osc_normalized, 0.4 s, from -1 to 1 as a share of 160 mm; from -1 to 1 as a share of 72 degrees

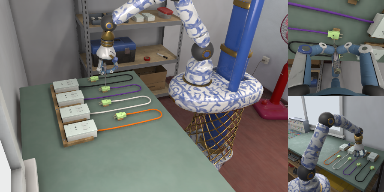R 541 -118 101, 9 -5 -99, 93 -35 10, 8, tips 0 -12 132, 10 4 132, -12 5 131. Base. Camera 831 964 686, -36 -76 -54, -92 40 5

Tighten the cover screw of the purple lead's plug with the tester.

[-0.003, -0.002, -0.030, 0.000, 0.000, 0.000, 1.00, 0.000, 0.000, 0.000, 0.000, 0.000, 0.000, 0.006, 0.000, -0.006, 0.000, 0.000, 0.000]
